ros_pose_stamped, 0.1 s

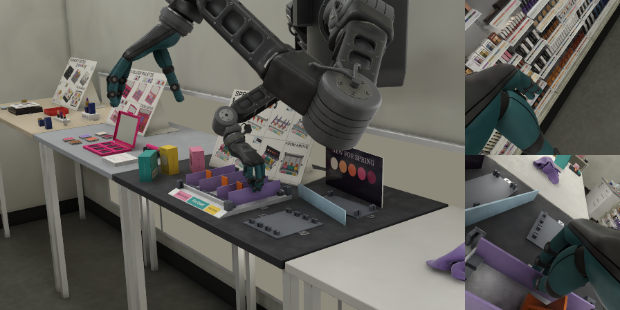R 194 -293 56, -6 8 -100, -49 87 10, 0, tips 14 37 124, 24 52 125, 6 52 125, -11 43 55. L 460 301 433, 0 0 -100, -100 0 0, 96, tips 15 12 123, 21 -106 124, 4 -106 125, -12 -107 122. Base. Camera 398 1477 617, -8 -97 -25, -100 9 -4
right_pose: {position: {x: 0.1936, y: -0.2926, z: 0.0564}, orientation: {x: 0.256, y: -0.966, z: -0.045, w: 0.020}}
right_gripper: {position: 0.0000}
right_thumb: {thumb_x: 0.0141, thumb_y: 0.0374, thumb_z: 0.1240}
right_index: {index_x: 0.0238, index_y: 0.0519, index_z: 0.1253}
right_middle: {middle_x: 0.0056, middle_y: 0.0520, middle_z: 0.1254}
right_ring: {ring_x: -0.0107, ring_y: 0.0434, ring_z: 0.0555}
left_pose: {position: {x: 0.4601, y: 0.3007, z: 0.4328}, orientation: {x: -0.707, y: 0.707, z: 0.000, w: 0.000}}
left_gripper: {position: 0.0960}
left_thumb: {thumb_x: 0.0151, thumb_y: 0.0120, thumb_z: 0.1231}
left_index: {index_x: 0.0211, index_y: -0.1057, index_z: 0.1242}
left_middle: {middle_x: 0.0040, middle_y: -0.1062, middle_z: 0.1253}
left_ring: {ring_x: -0.0125, ring_y: -0.1069, ring_z: 0.1215}
base: {forward: 0.0000, left: 0.0000, turn_left: 0.000}

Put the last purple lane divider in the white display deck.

right_pose: {position: {x: 0.1932, y: -0.2926, z: 0.0555}, orientation: {x: 0.256, y: -0.965, z: -0.045, w: 0.019}}
right_gripper: {position: 0.0057}
right_thumb: {thumb_x: 0.0141, thumb_y: 0.0334, thumb_z: 0.1240}
right_index: {index_x: 0.0238, index_y: 0.0559, index_z: 0.1253}
right_middle: {middle_x: 0.0055, middle_y: 0.0561, middle_z: 0.1255}
right_ring: {ring_x: -0.0108, ring_y: 0.0434, ring_z: 0.0554}
left_pose: {position: {x: 0.4600, y: 0.3008, z: 0.4328}, orientation: {x: -0.707, y: 0.707, z: 0.000, w: 0.000}}
